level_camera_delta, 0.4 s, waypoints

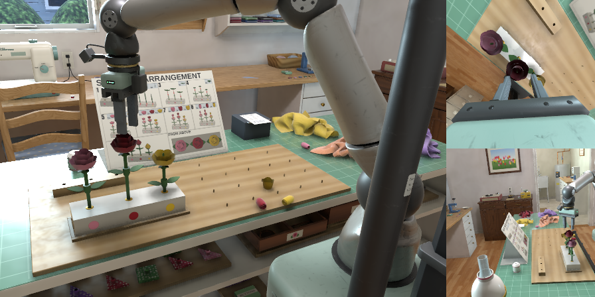R -204 275 774, 0 100 0, 23 0 97, 43. Camera 526, 1 39 92, 100 -3 0

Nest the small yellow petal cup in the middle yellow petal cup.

R635545562500504500503
